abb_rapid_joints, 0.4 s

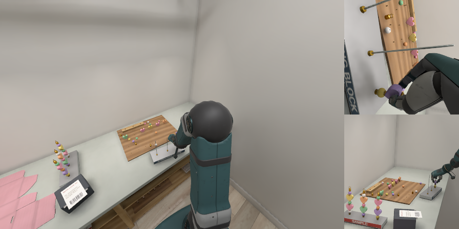R joints 15 13 137 -19 -48, 513 -140 80, 20 -52 -83, 93 36 0, 2, tips 16 34 124, 16 58 126, 6 44 67. Torso joints 568. Base. Camera 20 135 717, 74 -35 -57, -43 -90 0
MoveAbsJ [15.4,13.4,137.4,-19.4,-48.1], vmax, fine, tool0;
g_MoveTo 2.3;
Set_thumb [16.5,33.6,124.0];
Set_index [16.3,57.6,125.9];
Set_middle [6.1,44.2,66.6];
Set_torso [567.7];
Set_base [0.0,0.0,0.0];

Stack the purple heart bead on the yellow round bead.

g_MoveTo 7.8;
Set_thumb [16.6,29.0,124.2];
Set_index [16.0,62.3,126.2];
Set_middle [6.1,44.1,66.4];
Set_base [0.1,0.0,0.0];
